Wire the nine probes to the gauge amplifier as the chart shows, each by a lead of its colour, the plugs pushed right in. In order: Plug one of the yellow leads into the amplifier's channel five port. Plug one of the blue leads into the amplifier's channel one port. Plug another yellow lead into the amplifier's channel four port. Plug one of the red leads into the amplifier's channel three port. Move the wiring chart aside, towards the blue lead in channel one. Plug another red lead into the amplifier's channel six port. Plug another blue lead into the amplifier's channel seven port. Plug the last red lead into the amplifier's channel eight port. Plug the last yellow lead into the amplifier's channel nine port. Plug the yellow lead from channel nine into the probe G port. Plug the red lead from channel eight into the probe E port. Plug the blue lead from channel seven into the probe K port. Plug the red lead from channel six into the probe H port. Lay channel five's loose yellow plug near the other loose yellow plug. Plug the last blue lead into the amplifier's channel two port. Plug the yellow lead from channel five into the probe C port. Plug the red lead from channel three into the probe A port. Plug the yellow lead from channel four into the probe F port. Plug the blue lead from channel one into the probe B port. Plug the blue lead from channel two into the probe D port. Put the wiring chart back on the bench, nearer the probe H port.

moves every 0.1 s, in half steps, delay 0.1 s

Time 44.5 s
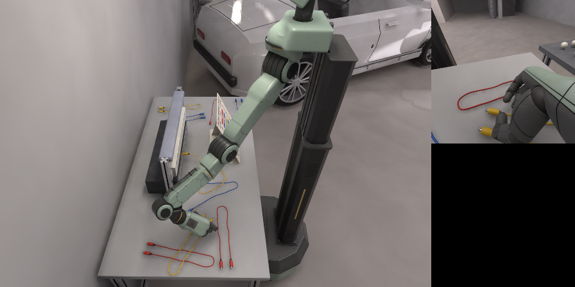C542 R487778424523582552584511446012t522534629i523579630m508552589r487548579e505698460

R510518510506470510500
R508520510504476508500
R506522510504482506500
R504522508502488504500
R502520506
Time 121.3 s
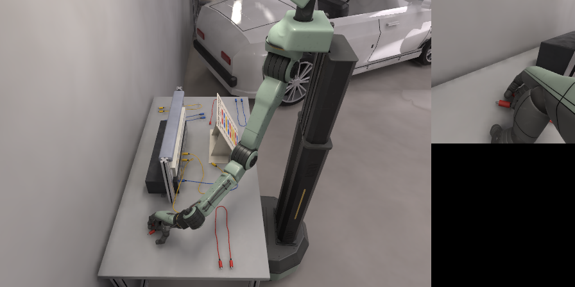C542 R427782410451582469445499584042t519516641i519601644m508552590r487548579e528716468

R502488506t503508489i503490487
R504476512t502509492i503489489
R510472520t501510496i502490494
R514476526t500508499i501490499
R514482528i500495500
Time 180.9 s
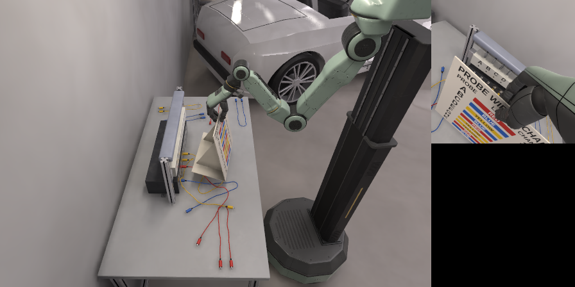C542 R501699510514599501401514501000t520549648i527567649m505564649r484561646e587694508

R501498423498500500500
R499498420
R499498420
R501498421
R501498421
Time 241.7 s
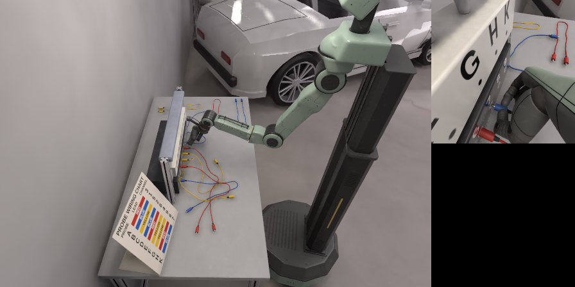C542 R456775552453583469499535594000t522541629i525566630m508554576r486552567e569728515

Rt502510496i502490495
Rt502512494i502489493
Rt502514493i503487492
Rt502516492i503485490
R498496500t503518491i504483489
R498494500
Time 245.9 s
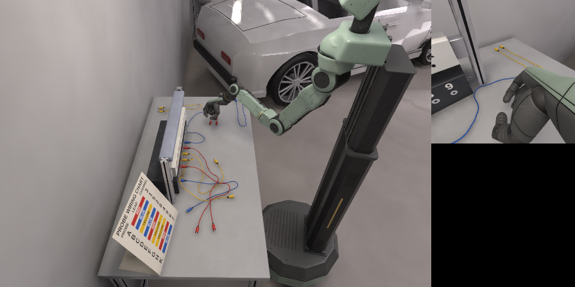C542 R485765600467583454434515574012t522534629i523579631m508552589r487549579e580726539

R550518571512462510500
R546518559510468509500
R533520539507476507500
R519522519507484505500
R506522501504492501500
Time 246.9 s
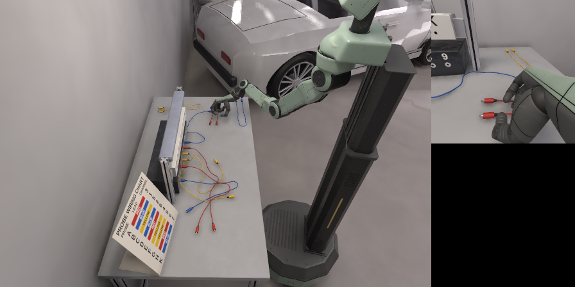C542 R499774617476585453411500546012t522534629i523579631m508552589r487549579e581716558

R495508493500498500500
R491518483500496500500
R486534474500494500500
R485548468500494500500
R490542477
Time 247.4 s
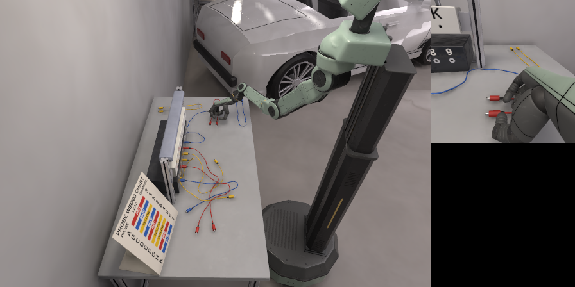C542 R496780612477585452410500543012t522534629i523579631m508552589r487549579e580716557

R496530488
R497516496
hold
Rr500500501
R500504500
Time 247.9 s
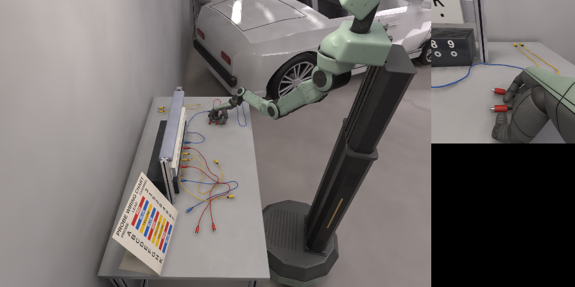C542 R495785610477585452410500543012t522534629i523579631m508552589r487549579e579716557

Rt500502500i500498500
Rt500505500i500495500
Ri501495500
Ri501495500
Ri501495500
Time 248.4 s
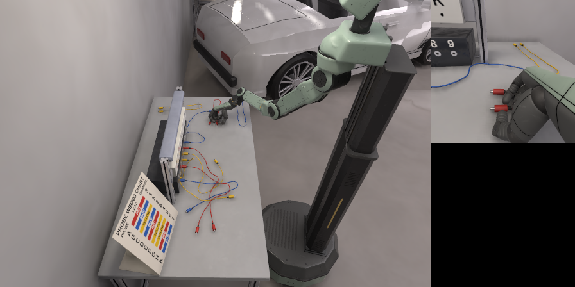C542 R495786610477585453410500543006t522538629i524574631m508552589r487548580e579716557

Rt500501500i501495500
Rt500502500i500495500
Rt500502498i500496498
Rt501510495i502489494m500500497r500500497
Rt502517491i504483490m500499496
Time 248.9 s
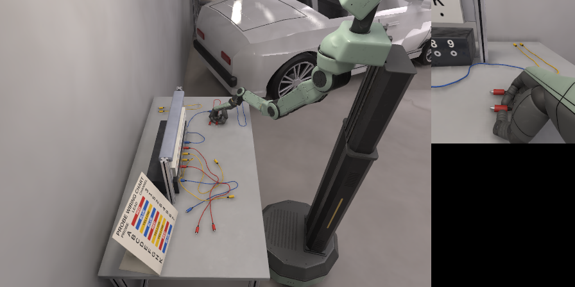C542 R495786610477585453410500543002t522539628i524568631m508552589r487548580e579716557

Rt502519491i503483490m500500496r500500496
Rm500500496r500500497
Rm500500496r500500497
Rt502519490i502483490m500500496r500500497
Rm500500496r500501497
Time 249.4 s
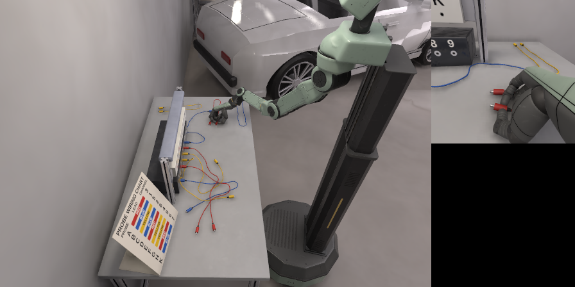C542 R495786610478585452410500543000t523541629i527567630m508552582r487549574e579716557

Rm500500496r500501497
hold
Rm500501498r500501497
R500498500
R500494500
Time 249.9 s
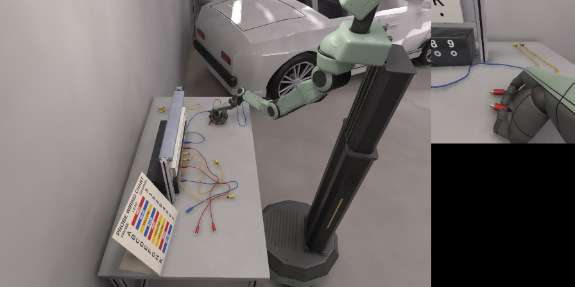C542 R495786610478585452410500543000t523541629i526567630m508552577r486550569e579716557

R500486500t502517491i503484491m500501498r500502498
R502468502t501513493i502488493
R503452504t501509496i502492496m500501498
R503446508t501510495i501491495
R504446510t501512494i499489494
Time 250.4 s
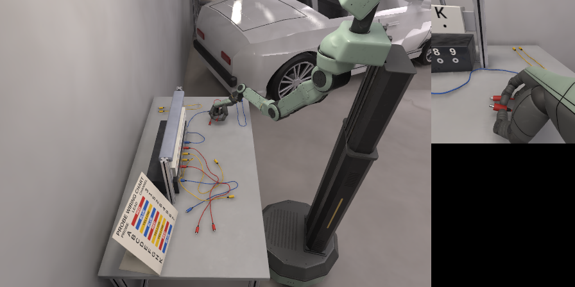C542 R495777611477585453410500543001t523540629i527566630m508554575r486552567e580718555

R503460508t501514493i501488493m500500501
R503476504t502516492i503486492
R500490502t502515492
Rt501510495i502490495m500500499
Rt501509496i502492496
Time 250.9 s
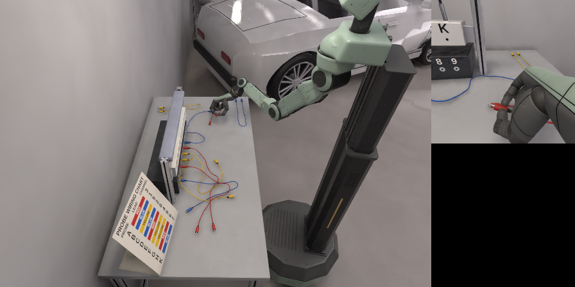C542 R496770612478585452410500543000t523541629i525566631m508554576r486552567e580718556

R500498500
Rt500509496m500500501
hold
R502500498
R505496483498504500500
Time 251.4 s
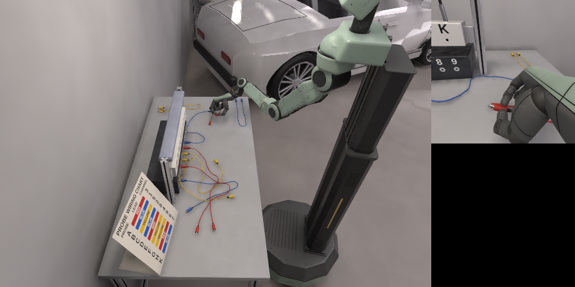C542 R496770612478585452410500543001t522541629i526567631m508554576r486552567e580717556

R509492466498508498500
R512488447497512496500t501510495i501491495
R514486435495516497500t501512494i501489493
R516484424493520497500t502514493i502487492
R519484420493522495500t502515492i503486491
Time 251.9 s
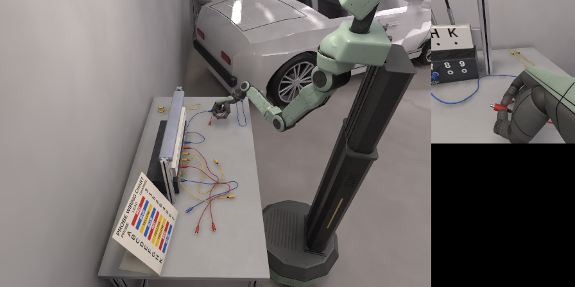C542 R499767600474584453415503553000t522541629i525566631m508554576r486552567e586726543

R520484412493522495500t502517491i503484490
R521484403493524495500t502519490i503482489
R522484397491526493500
R519486395491526493500
R519488395491526493500
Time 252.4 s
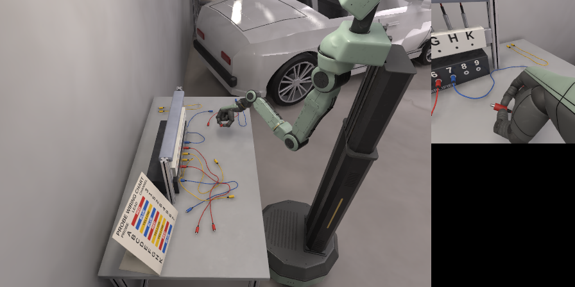C542 R505762573467583455431511572000t522541629i525566631m508554576r486552567e598736518

R517490396491528495500
R514492398491528495500
R512494401491528493500
R505494410491528493500
R498494423491528493500
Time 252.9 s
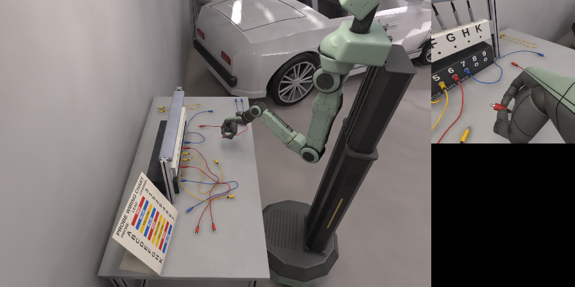C542 R508759545459582460455520587000t523541629i525566631m508554576r486552567e615738499

R487496447491528493500
R474500478491524495500
R461504510491522495500
R448506539493522495500
R437510559493522495500
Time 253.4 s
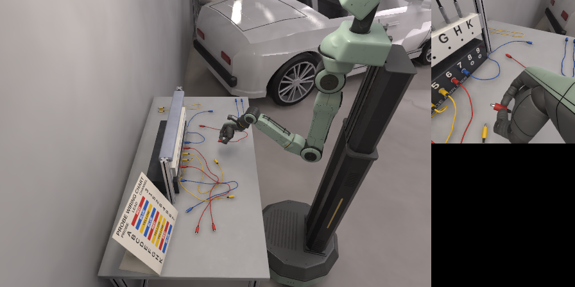C542 R502759539454581465479528594000t523541629i525566631m508554576r486552567e614738501

R432514570493524495500
R429516573495524495500
R426520569497522494500
R421526560497518496500
R416532546498514498500
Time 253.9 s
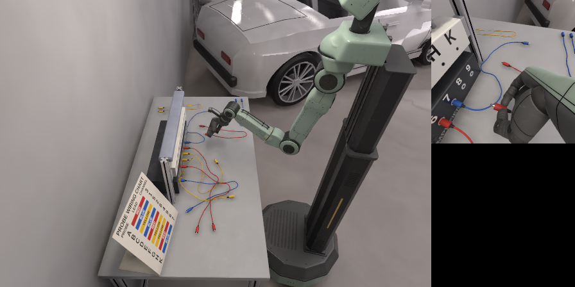C542 R481764558451582470501534594000t523541629i525566631m508554576r486552567e590736511

R416538532500508498500
R422542519
R439538508
R460526501
R479516497
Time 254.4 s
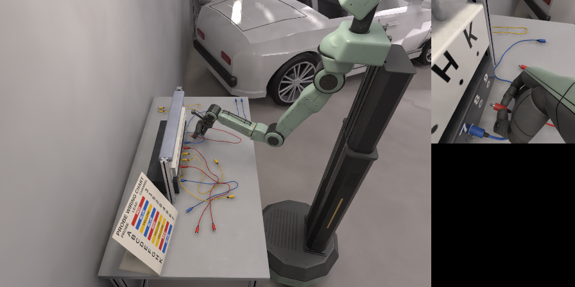C542 R461774564451582472506536593000t523541629i525566631m508554576r486552567e571729518

Rt502518490i504482487
R500502500t502517491i504483488
Rt501513494i503487491m500500499
Rt500508496i502491494r500500499
hold
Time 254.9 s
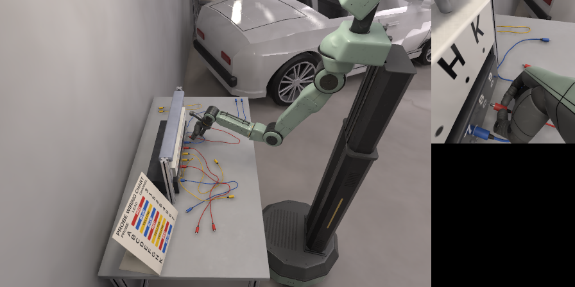C542 R459776564450582472506535594000t522541629i525566631m508554575r486552567e569728519

R498500500500498500500r500500501
R498500500500496500500r500500501
R496498501500494498500
R496498501502494498500
R496500501502494498500
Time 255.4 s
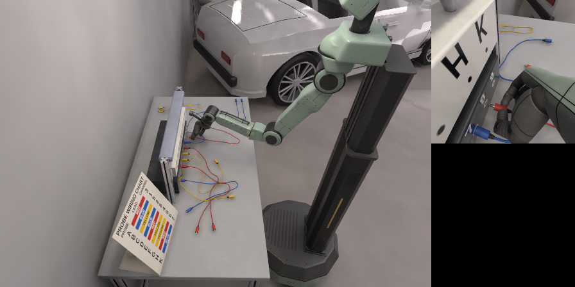C542 R459775564452583471503535594000t522541629i525566631m508554575r486552567e569728519

R496500501
R496498501
R496500501
R494500499
R494500499
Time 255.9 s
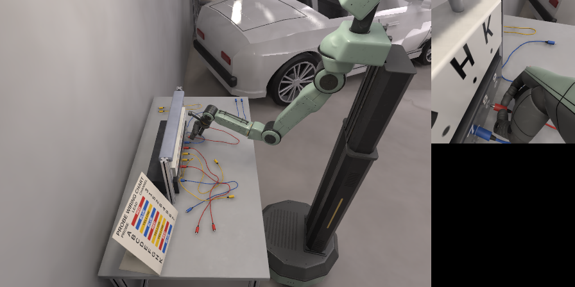C542 R458776564453583470501534594000t522541629i525566630m508554575r486552567e567727520

R494500499
R494500501
R494500501
R494500501
hold
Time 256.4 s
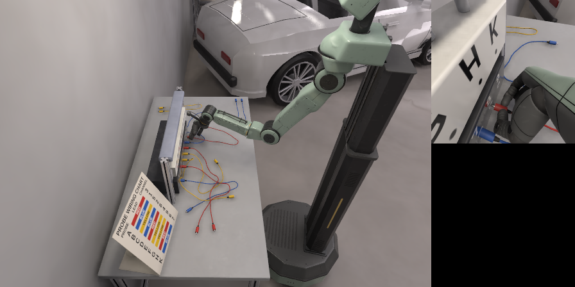C542 R456776564453583470501534594000t522541629i525566630m508554575r486552567e566726520

Rt501510496i502489494m500500501
Rt502512495i503488493
Rt502514494i503486491
Rt502516492i501484489
Rt503518491i499483488
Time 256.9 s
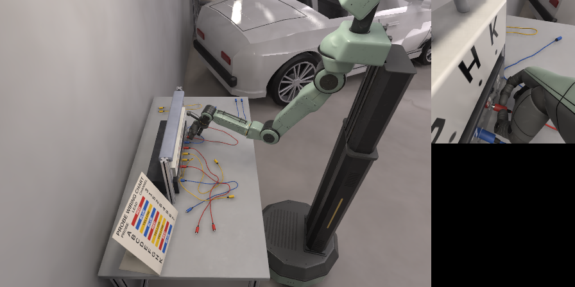C542 R456776565453583470501535594000t521541629i528566631m508554576r486552567e566726520

Rt504516492i501485490
Rt504513494i502487492
R500500500t503509496i501491494m500500499
Rt503509496
Rt503511495i502490493
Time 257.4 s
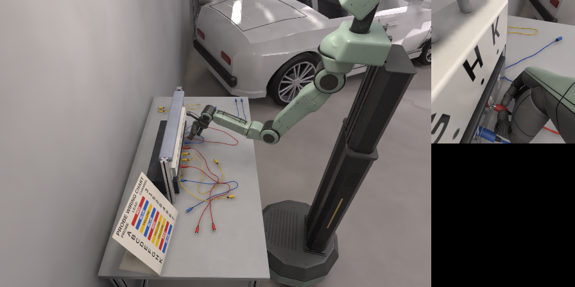C542 R456775564453583470501534594000t521540629i525566630m508554575r486552567e566726520

Rt503509496i502491495
Rm500500501
R500496502t502509496
R498492502t502511495i502490494
R494494503t502513494i502488492
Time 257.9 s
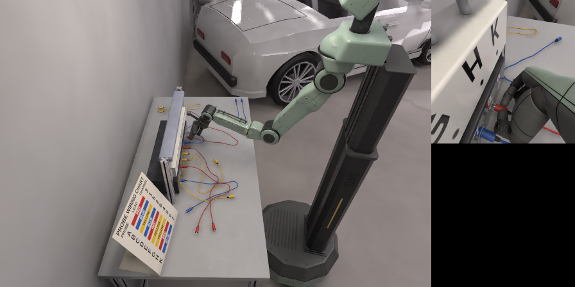C542 R456775564453583470501534594000t522540629i525566631m508554576r486552567e566726520

R492494501t503514493i502486491
R490494500t504516492i503485490
R488496500t504518490i503483488
R488498500t504519490i504482488
R486498498
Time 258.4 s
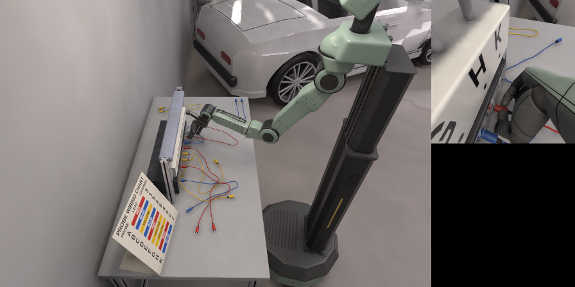C542 R455774565454583470501535594000t521541629i525566631m508554576r486552567e564725521

R484498499
R484498499
hold
hold
R498498500
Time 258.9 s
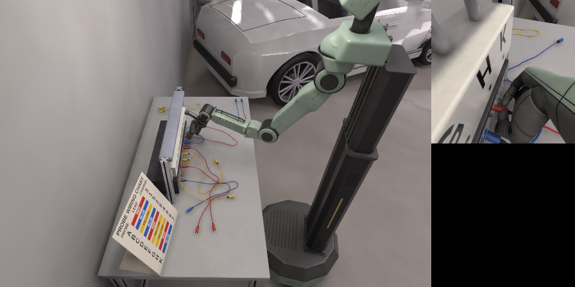C542 R454774565453583470501534594001t521541629i525566631m508554576r486552567e563725521

R506500501
hold
hold
hold
R504500499t502510495i502490494
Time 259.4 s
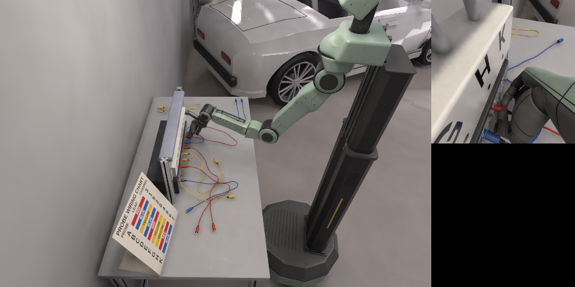C542 R454774565453583470501534594001t522540629i525566631m508554576r486552567e564725521

Rt499500500i500499500
Rt500499500i500501500
R506498499
R512492498t500499500i500501500
R520482497t500498500i500502500
